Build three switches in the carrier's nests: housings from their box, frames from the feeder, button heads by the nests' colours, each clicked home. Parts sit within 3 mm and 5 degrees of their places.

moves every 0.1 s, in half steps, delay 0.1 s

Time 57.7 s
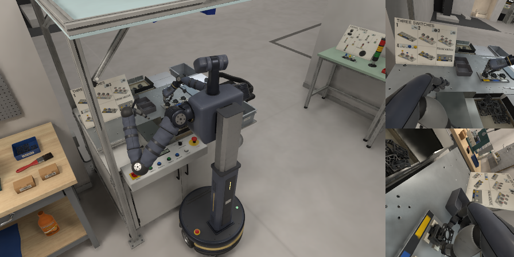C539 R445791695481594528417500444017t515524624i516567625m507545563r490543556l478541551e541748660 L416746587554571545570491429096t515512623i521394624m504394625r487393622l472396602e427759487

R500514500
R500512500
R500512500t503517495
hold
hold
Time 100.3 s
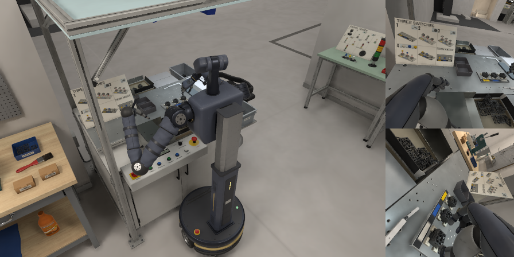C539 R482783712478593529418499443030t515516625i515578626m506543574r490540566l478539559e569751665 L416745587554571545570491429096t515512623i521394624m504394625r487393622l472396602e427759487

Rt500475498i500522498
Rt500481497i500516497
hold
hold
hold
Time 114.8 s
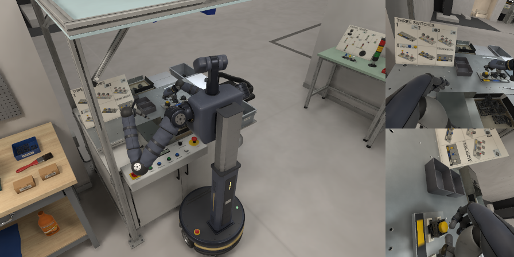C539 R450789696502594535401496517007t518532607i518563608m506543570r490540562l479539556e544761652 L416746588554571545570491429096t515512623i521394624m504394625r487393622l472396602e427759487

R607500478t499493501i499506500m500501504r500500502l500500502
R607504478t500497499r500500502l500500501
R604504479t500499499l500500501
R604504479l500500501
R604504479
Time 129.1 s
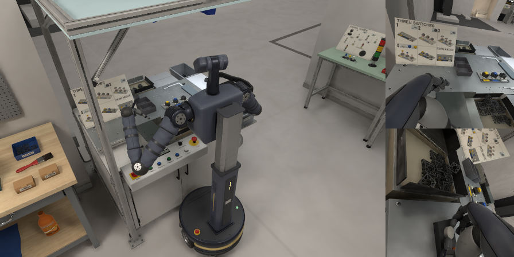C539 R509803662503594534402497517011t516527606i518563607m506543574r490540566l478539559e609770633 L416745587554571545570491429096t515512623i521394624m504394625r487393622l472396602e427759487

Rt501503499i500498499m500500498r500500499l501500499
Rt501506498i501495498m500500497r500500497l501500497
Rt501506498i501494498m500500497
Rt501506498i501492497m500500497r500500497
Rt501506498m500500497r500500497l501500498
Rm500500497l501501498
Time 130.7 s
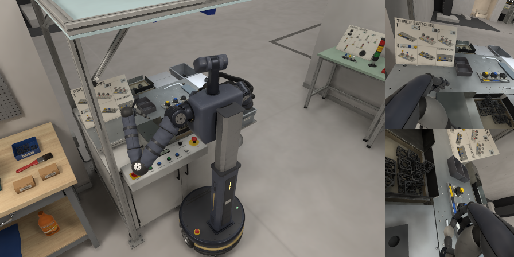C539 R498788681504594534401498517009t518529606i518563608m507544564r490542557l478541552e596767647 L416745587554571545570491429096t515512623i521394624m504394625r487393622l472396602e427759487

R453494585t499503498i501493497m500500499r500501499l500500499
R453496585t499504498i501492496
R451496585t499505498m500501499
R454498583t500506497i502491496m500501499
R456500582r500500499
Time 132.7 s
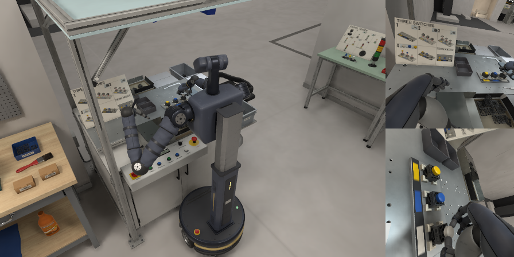C539 R476794719504594534402498517009t517529607i518563608m507544565r490543557l479541552e565759659 L416745587554571545570491429096t515512623i521394624m504394625r487393622l472396602e427759487

R500510500
R500510500
hold
Rr500500501
Rt499502499i501494498m500500499r499500500
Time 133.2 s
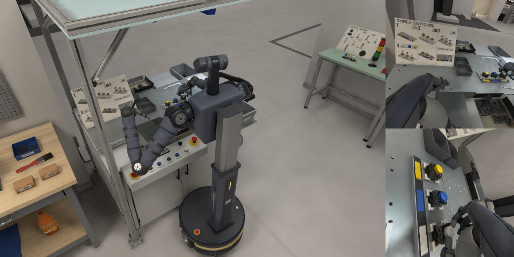C539 R476796719503594534402497517009t517529606i518563608m507544565r490543557l479541552e565760658 L416745587554571545570491429096t515512623i521394624m504394625r487393622l472396602e427759487

Rt499503498i501493497m500501499r500500499
Rt500503499i501495498l500500499
R500502500t500501499i500498499m500500501r501500500l500500499
R500500500t501499500i500501500r500500501l500500501
R500498500t500497500i500502500l500500501
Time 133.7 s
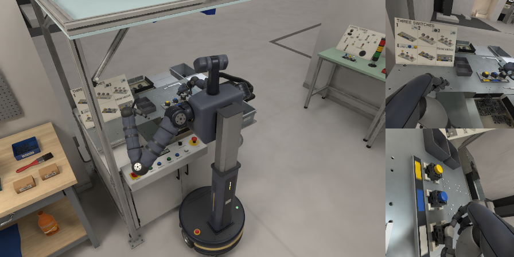C539 R476796719503594534402497517010t516530606i518564608m507545565r490542557l478541551e565760658 L416745587554571545570491429096t515512623i521394624m504394625r487393622l472396602e427759487

R500494500t500496501i500503500
R501484502t500496501i500503500
R503476503t500498500i500503500m500500501r500500501
R503482503m500499505r500498503l500500502
Rm500500506r500498504l501497503
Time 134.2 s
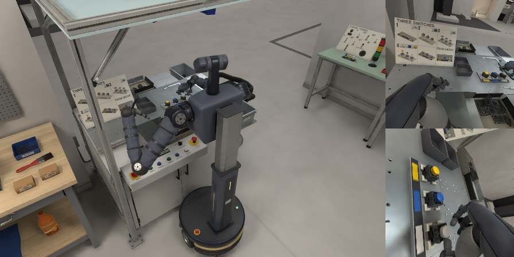C539 R477792719503594534402497517016t517525607i518568608m507544566r490542558l478541552e565759659 L416745587554571545570491429096t515512623i521394624m504394625r487393622l472396602e427759487

Rm500500506r500500502l501498504
Rm500500504r500500502l500499502
Rt501504500i500496500m500500503r500499505l500500504
R500498498t501510500i500495500
Ri500495500
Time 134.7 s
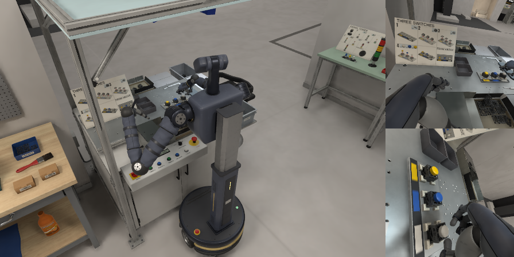C539 R477792719503594534402497517014t517527606i518567608m507544573r490540564l478539558e565759659 L416745587554571545570491429096t515512623i521394624m504394625r487393622l472396602e427759487

Rt500502500i500495500
Rt500499500i501495500
R500502500
R500504500t500501500
R500504500t500503500
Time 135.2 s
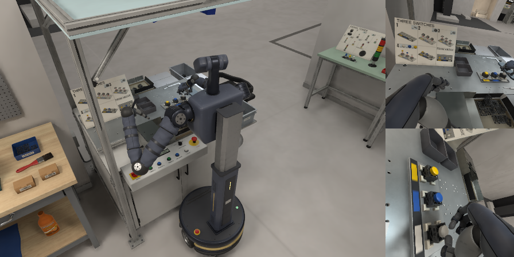C539 R477792719503594534402497517005t518532607i518560608m507544574r490540566l478539559e565759659 L416745587554571545570491429096t515512623i521394624m504394625r487393622l472396602e427759487

R500504500t500502499i500497499r500501499
R500508500t500502500i500499500r500501500
R500512500t500501499i500498499r500500499
R500518500t500503499i500497499m500500497r500500497l501500498
R502522500
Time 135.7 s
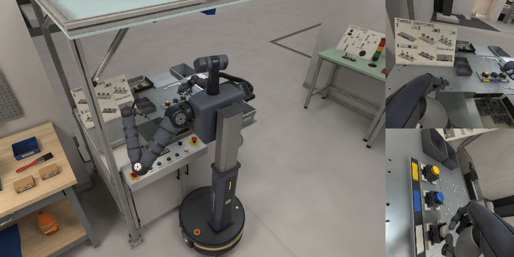C539 R477793719503594534402497517001t517534606i519557607m507544574r490540566l478539559e565759659 L416745587554571545570491429096t515512623i521394624m504394625r487393622l472396602e427759487

R502522500m500500497r500500497l501500497
Rm500500497r500500497
R500520500m500500497l500500498
Rm500500497r500500497l500500498
R500514500t501501500i500500501
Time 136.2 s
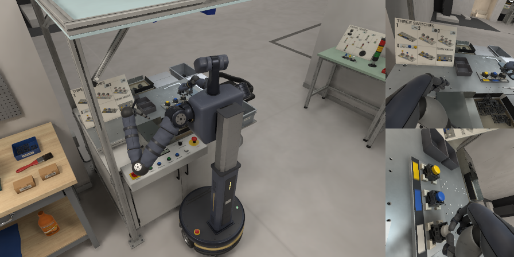C539 R477794719502594534402496517000t517536605i519555605m507544568r490540561l479539556e565760658 L417745587554571545570491429096t515512623i521394624m504394625r487393622l472396602e427759487

R502484499t501496502i499506502m499500500r499500500l501500500
R507450496500500500500t499488504i497516504m500499503r500500502l500500503
R523420491t498481503i497522503m500500505r500501505l500500504
R544416480t498485502i497518501m500500505r500501504l500499503
R564428475t500489501i499510500m500500504r500501503l500500502
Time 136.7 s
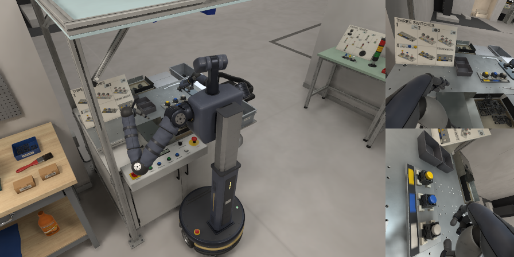C539 R480782717502594535402496517022t516521608i516573609m507543571r490540563l479539558e568758660 L416746588554571545570491429096t515512623i521394624m504394625r487393622l472396602e427759487

R572448471t500495500r500500502l500500502
R562464477
R548474483
R525486490
R507494496
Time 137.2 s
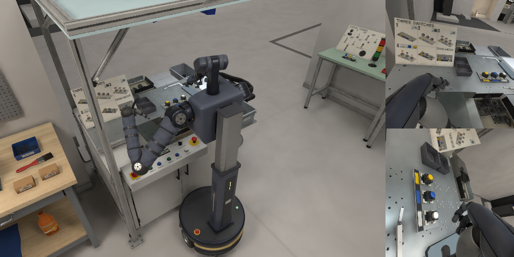C539 R496770711502594535402496517032t516514608i516579609m506543574r490541566l478539560e583755661 L416745587554571545570491429096t515512623i521394624m504394625r487393622l472396602e427759487

hold
hold
hold
hold
hold
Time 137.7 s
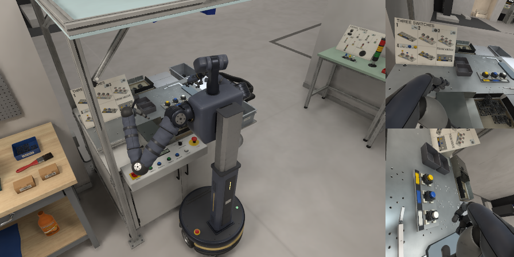C539 R496770711503594534402496517032t515514608i516579609m506543574r490541566l478539560e584755661 L416745587554571545570491429096t515512623i521394624m504394625r487393622l472396602e427759487

hold
hold
hold
hold
hold
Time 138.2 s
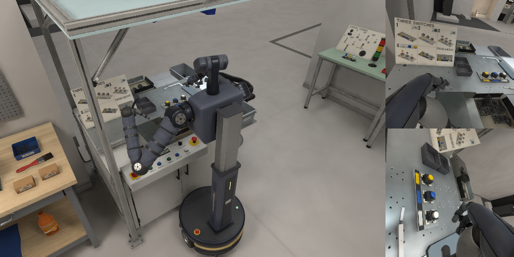C539 R496770711503594534402496517032t515514608i516579609m506543574r490541566l478539560e584755661 L416745587554571545570491429096t515512623i521394624m504394625r487393622l472396602e427759487

done
